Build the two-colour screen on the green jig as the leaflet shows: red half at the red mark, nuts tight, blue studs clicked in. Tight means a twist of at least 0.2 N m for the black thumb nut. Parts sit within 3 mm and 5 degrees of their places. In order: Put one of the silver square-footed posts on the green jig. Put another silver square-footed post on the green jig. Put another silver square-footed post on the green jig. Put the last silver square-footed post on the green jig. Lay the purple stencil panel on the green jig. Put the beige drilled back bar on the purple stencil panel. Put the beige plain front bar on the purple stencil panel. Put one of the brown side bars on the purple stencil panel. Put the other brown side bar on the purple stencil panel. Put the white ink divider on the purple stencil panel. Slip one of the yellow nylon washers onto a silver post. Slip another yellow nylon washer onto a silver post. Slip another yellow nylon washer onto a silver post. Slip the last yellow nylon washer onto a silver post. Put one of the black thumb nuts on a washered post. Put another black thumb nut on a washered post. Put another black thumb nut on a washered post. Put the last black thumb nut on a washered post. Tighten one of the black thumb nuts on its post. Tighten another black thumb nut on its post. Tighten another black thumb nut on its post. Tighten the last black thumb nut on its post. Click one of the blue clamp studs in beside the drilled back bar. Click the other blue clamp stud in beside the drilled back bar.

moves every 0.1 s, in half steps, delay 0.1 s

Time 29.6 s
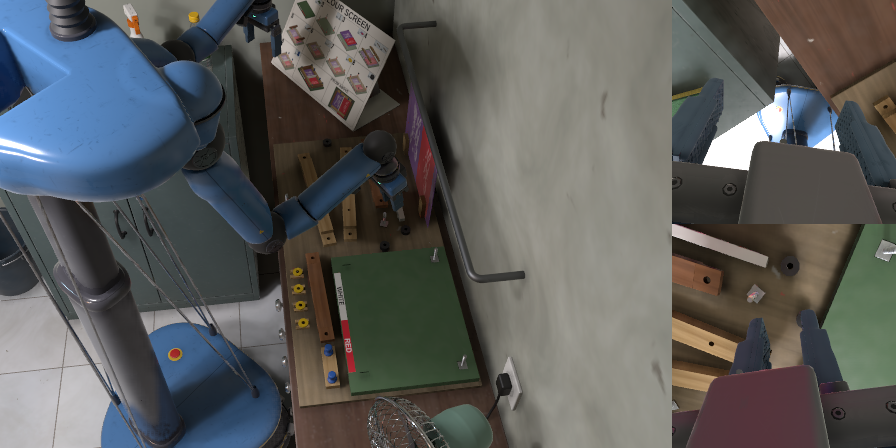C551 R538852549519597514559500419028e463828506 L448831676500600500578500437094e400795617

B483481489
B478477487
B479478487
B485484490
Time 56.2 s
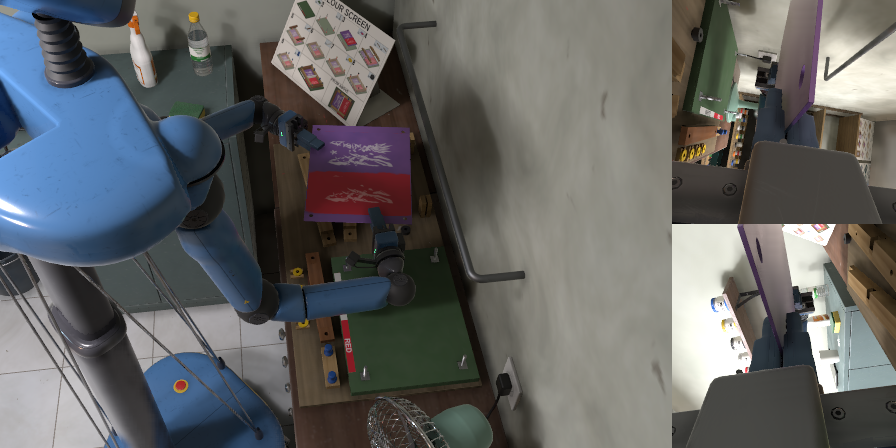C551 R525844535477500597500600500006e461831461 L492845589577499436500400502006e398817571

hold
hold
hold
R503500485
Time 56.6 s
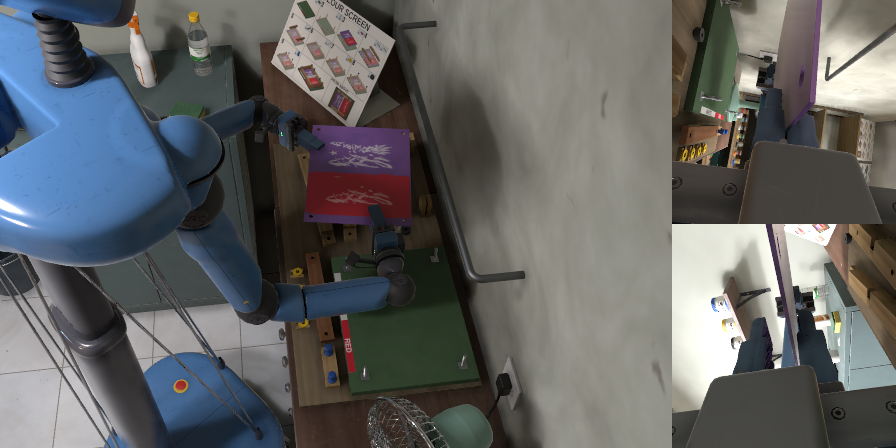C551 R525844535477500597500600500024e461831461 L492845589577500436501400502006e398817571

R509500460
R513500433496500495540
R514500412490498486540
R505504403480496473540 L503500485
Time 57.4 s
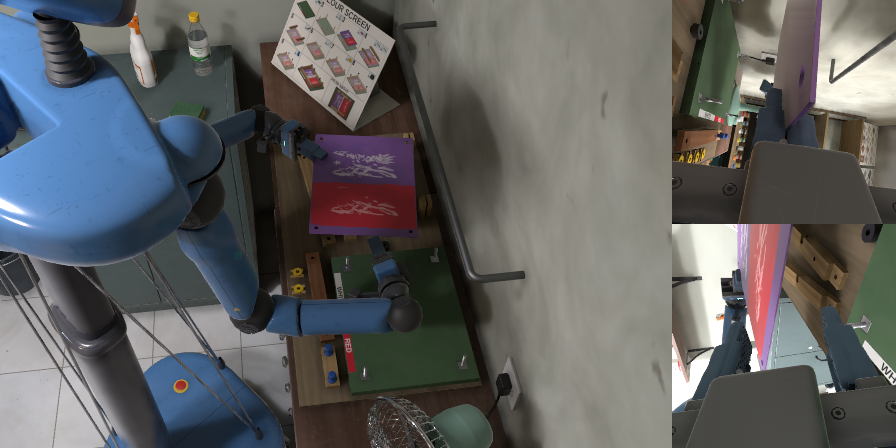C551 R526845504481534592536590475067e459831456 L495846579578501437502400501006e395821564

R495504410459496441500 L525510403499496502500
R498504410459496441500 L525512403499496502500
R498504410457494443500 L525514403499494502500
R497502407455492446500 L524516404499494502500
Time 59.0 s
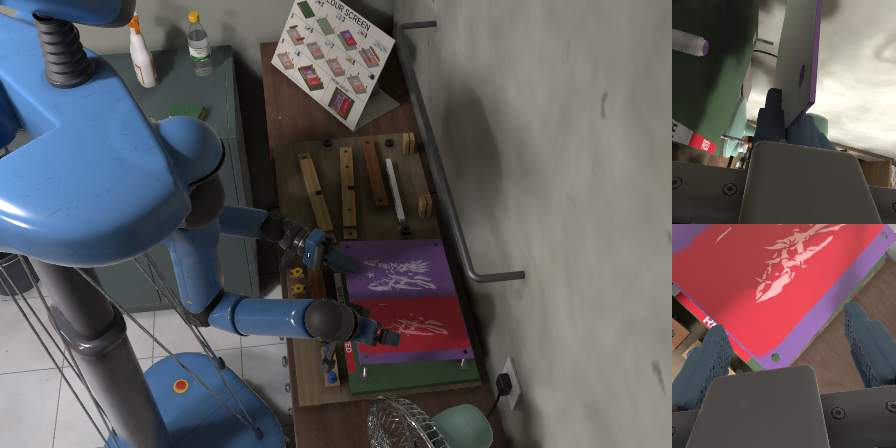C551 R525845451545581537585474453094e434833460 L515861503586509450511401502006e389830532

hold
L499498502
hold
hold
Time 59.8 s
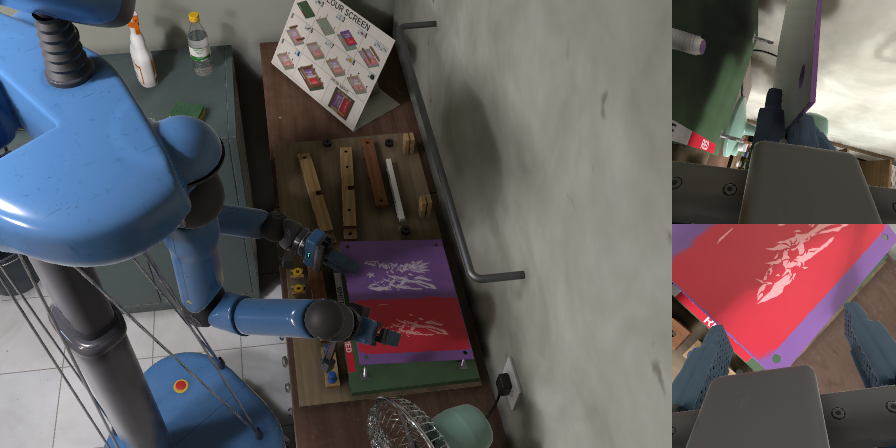C551 R525845451545581537585474453094e434833460 L515861503586509450511401502006e389830532

hold
L500506500
L500514500498500499500
L499518502
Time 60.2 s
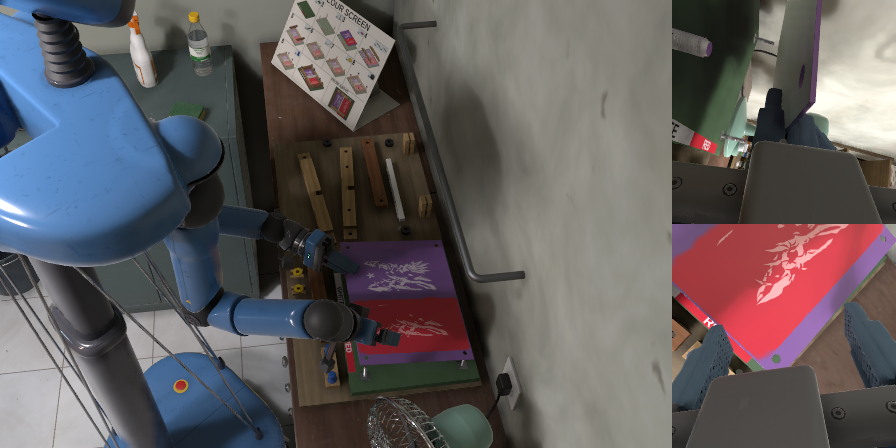C551 R525845451545581537584474453094e433833460 L515862503586508450511401503006e389829532

L499520502
L500520500
L500518500
L500518500
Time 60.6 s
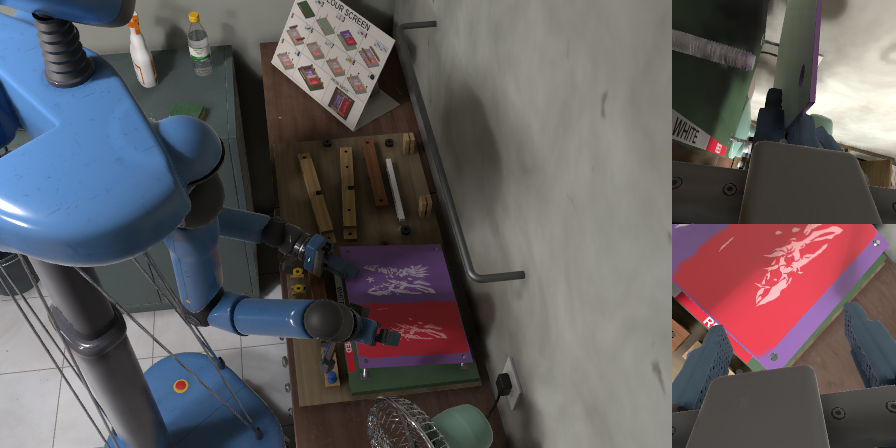C551 R525845451545581537584474453094e433833460 L515866503586508450511401503006e391829532

L500518500
hold
hold
L497498500
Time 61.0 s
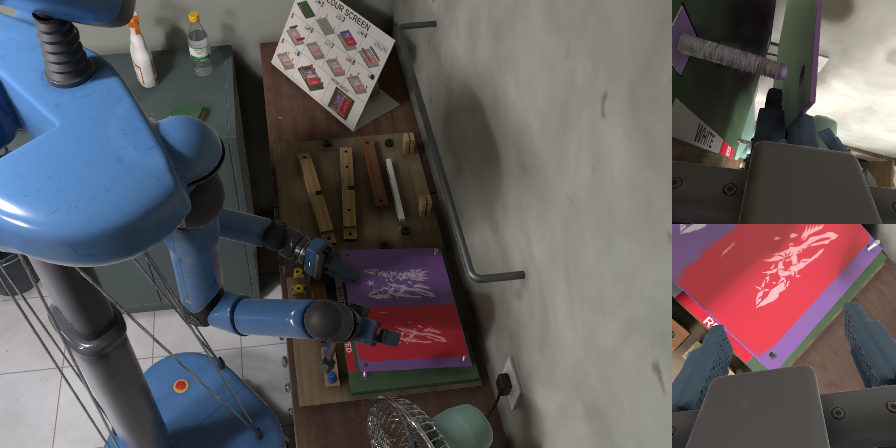C551 R525846451545581537584474453094e433833460 L515869503586508450511401503006e393828532

hold
hold
L500498500
hold
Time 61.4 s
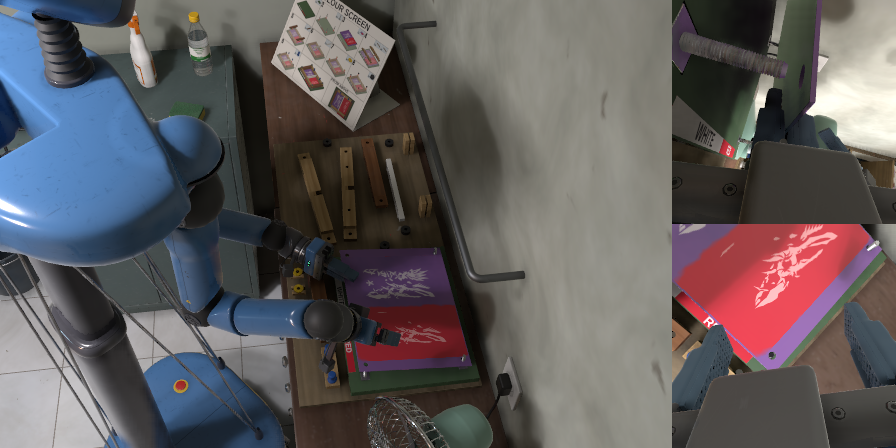C551 R525845451545581537584474453094e433833460 L515869503586508450511401503006e393828532

L501502498498500503500
L500506497498500506500
L498506499500502507500
L498506499499502509500
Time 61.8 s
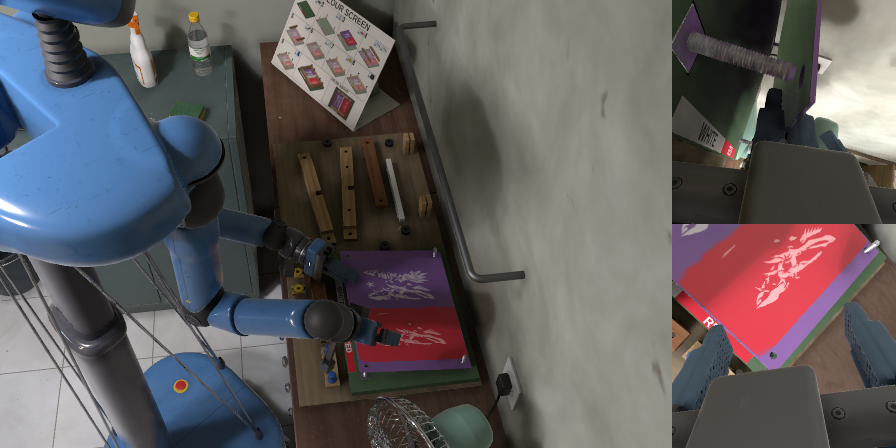C551 R525846451545581537584474453094e433833460 L515871503586511450515401503006e393828532

L500506500499500509500
L498506499497500508500
L497504500498500506500
hold
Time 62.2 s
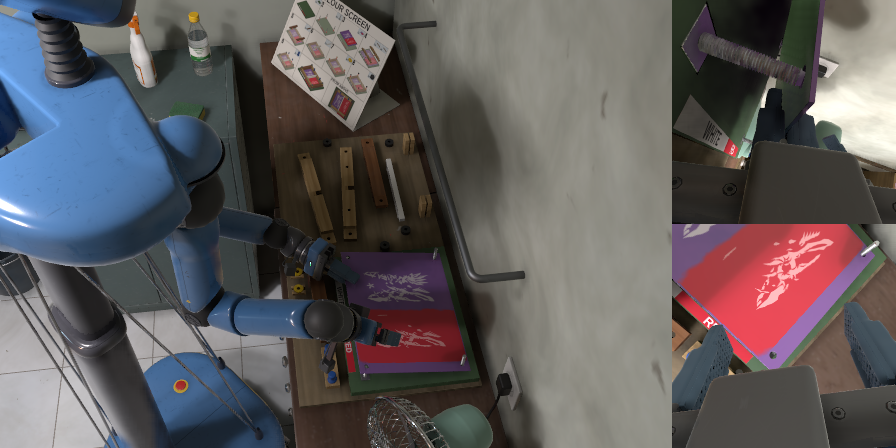C551 R525846451545581537584474453094e433833460 L515872503585515449520402504006e393828532

L497502500
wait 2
L497498500
L497496500
L494496501
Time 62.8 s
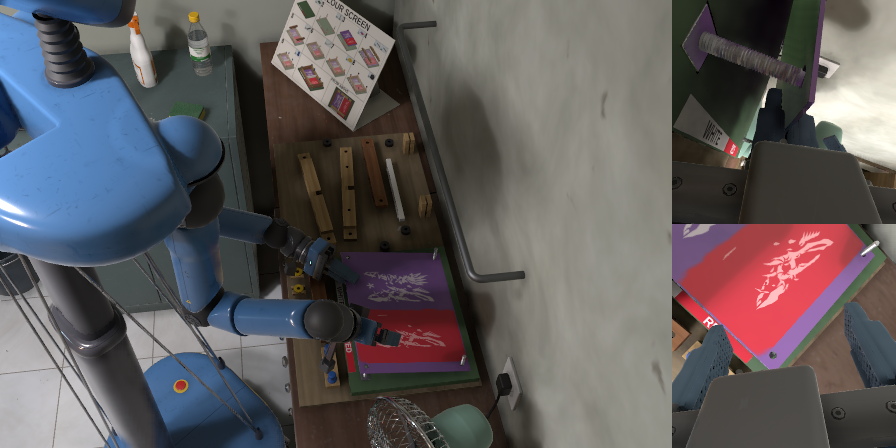C551 R525846451545581537584474453094e433833460 L515871503585516449520402504006e393828532

L492498501
L493504500
L494510501
hold
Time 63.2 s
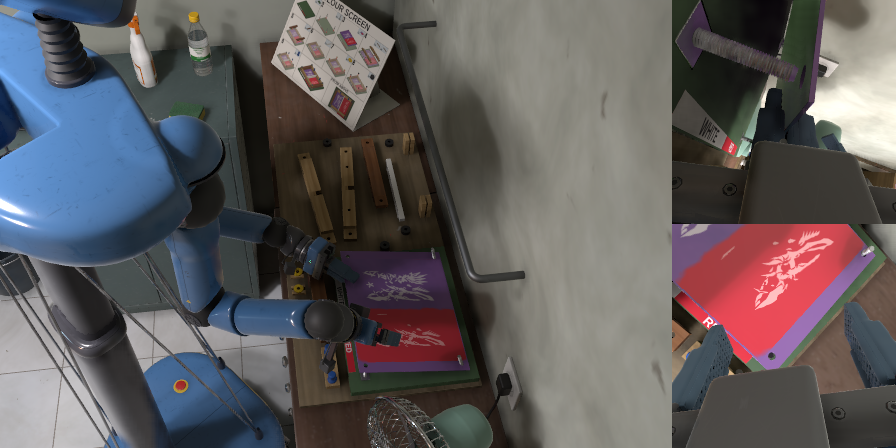C551 R525846451545581537585474453094e433833460 L515871503585515449520402504006e393828532

hold
hold
L497506500499500504500
L497510500498500506500
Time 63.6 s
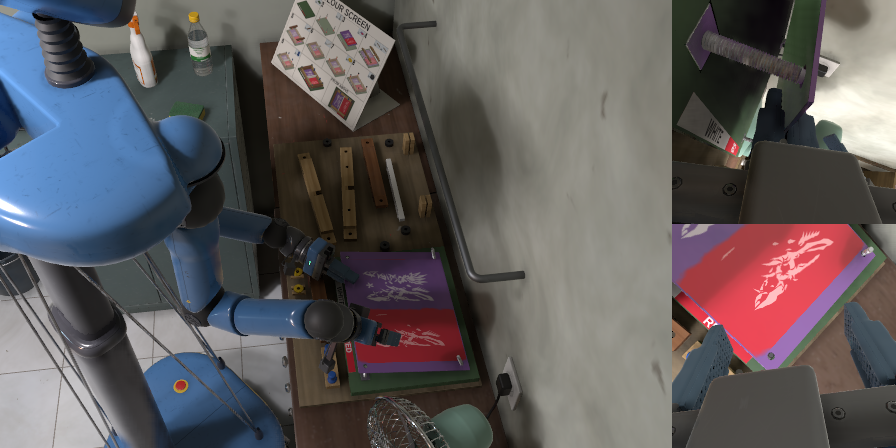C551 R525846451545581537584474453094e433833460 L515872503585515449520402504006e393828532

hold
hold
hold
hold
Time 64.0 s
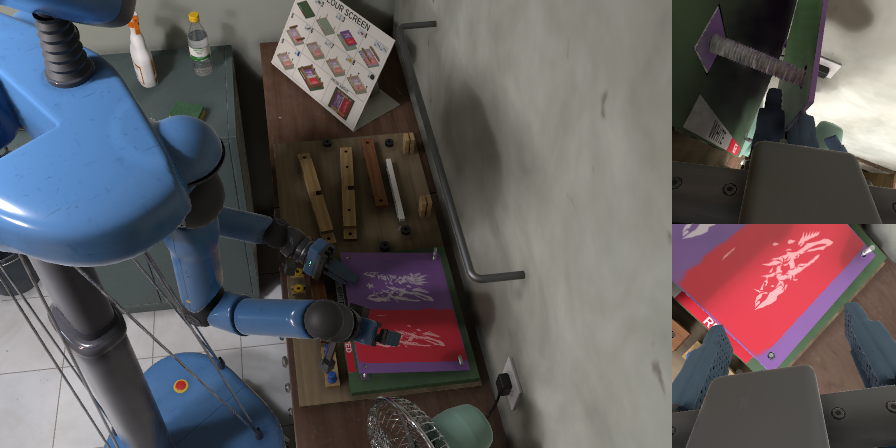C551 R525846451545581537584474453094e433833460 L515872503584516449521402505006e393828532

L496504499
hold
L496504499499500504534
hold
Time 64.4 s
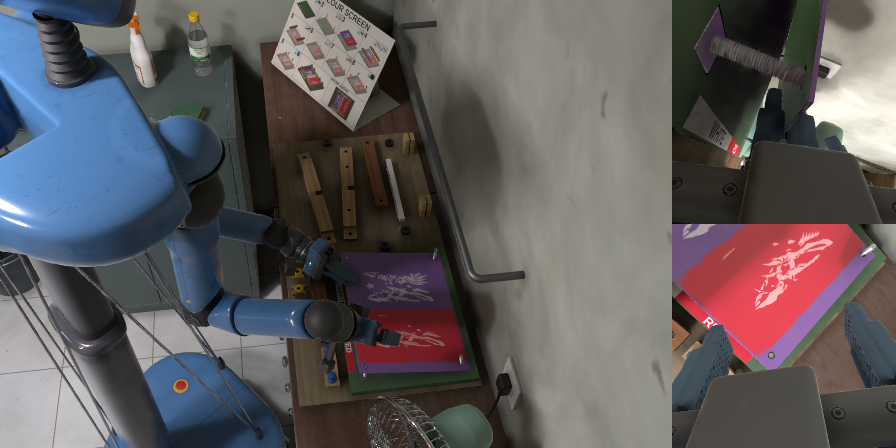C551 R525846451545581537584474453094e433833460 L515872503585516449521402505006e393828532

hold
L496504499499500502500
hold
hold
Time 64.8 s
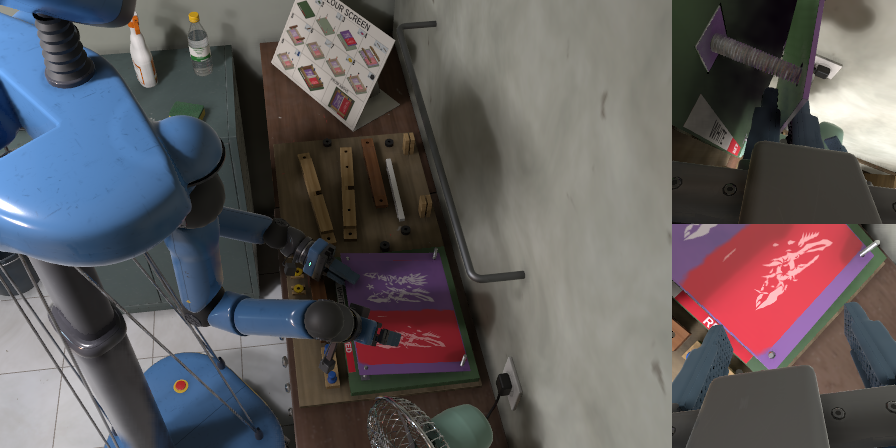C551 R525846451545581537584474453094e433833460 L515873503584516449522403505019e393828532

hold
hold
L497502500502500501500
L498504499505500503500
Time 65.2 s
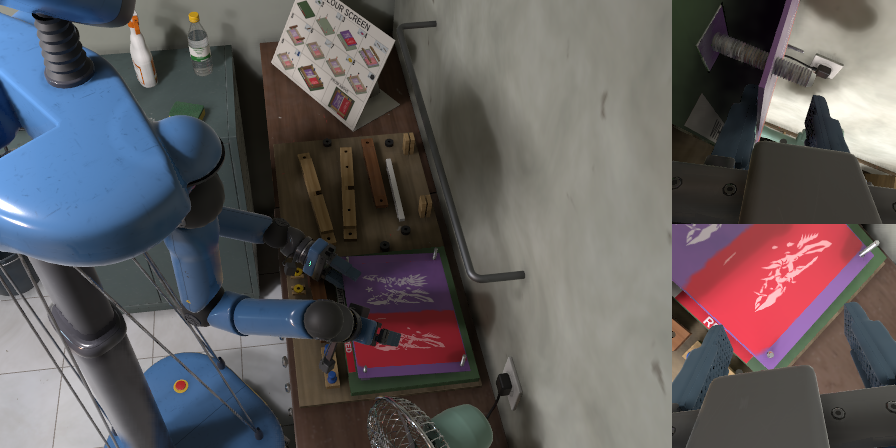C551 R525846451545581537584474453094e433833460 L515873503584517449523403505040e393828532

L501504498508500506500
L501502498510500507500
L503500500511500505500
L504500498509500504500
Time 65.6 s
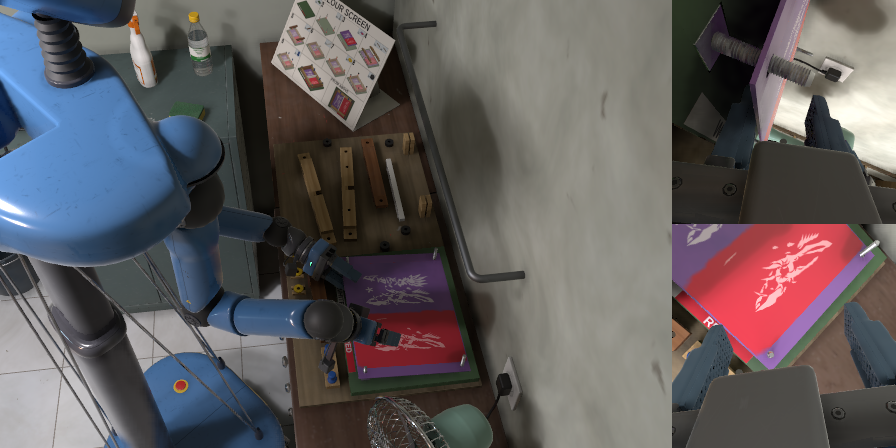C551 R525845451545581537584474453094e433833460 L515874502583524450527404499040e393828532

L498502496508500506500
L483502496508500506500
L467502494505500506500
L453500494505500506500
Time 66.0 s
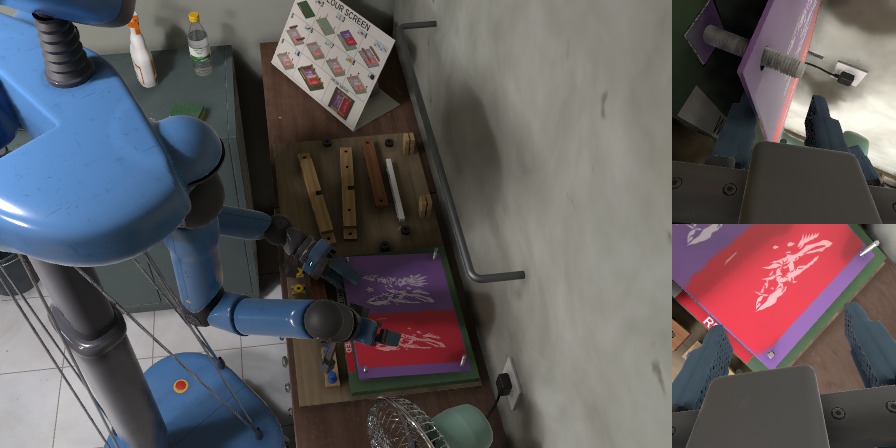C551 R525846451545581537584474453094e433833460 L514874502582530452530405492040e391829531

L449490493504500505500
L456474493502500504500
L467460494
L478454497
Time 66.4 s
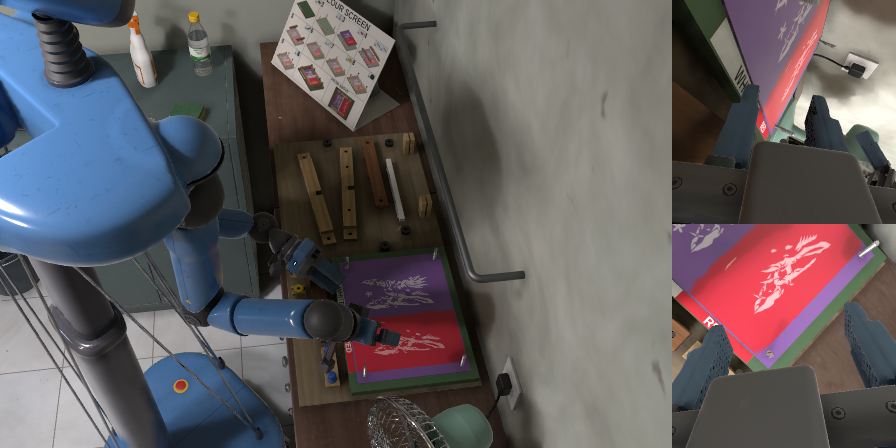C551 R525845451545581537584474453094e433833460 L504871500581535453534407490040e379832531

L487464498
L496484499
hold
hold
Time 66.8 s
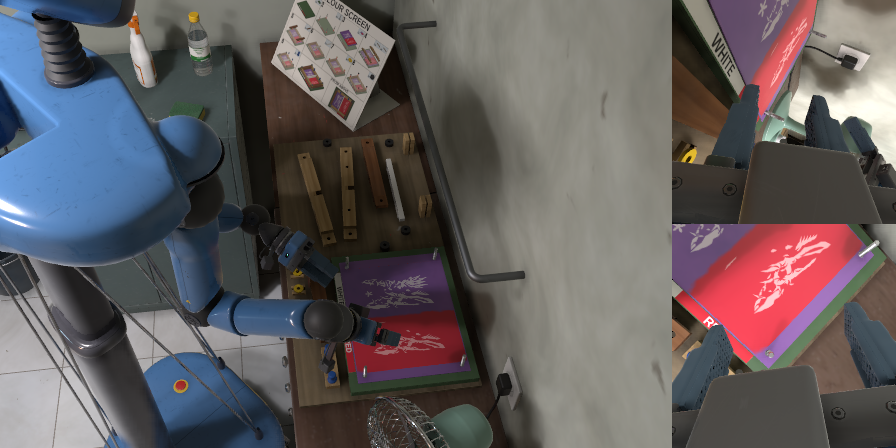C551 R525845451545581537584474453094e433833460 L501864500581535453535407490040e374833531

hold
R506506526499496504460 L489500509514506500500
R512512555498494506500 L474500523530512502500
R516518580497490508500 L462502537544518504500
